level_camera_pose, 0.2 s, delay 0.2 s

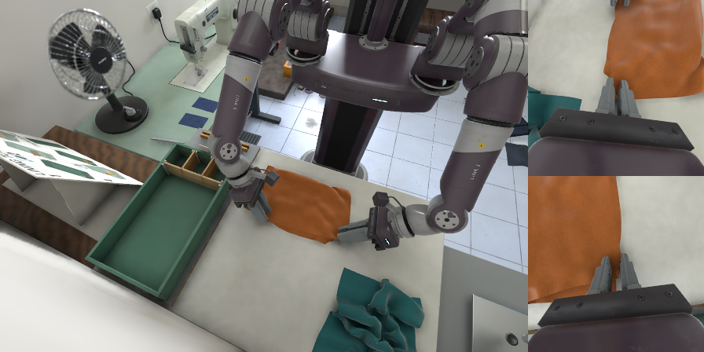R -27 635 294, 35 88 -31, -30 -21 -93, 20. L 177 634 230, -75 66 6, 36 33 87, 12. Base. Camera 657, -3 84 54, 100 4 0
R493659323535588469470479407020 L544659308425566506536533587012 B500500500

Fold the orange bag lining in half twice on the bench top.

R493659324535589471470481406012 L544660308429569513537522590009
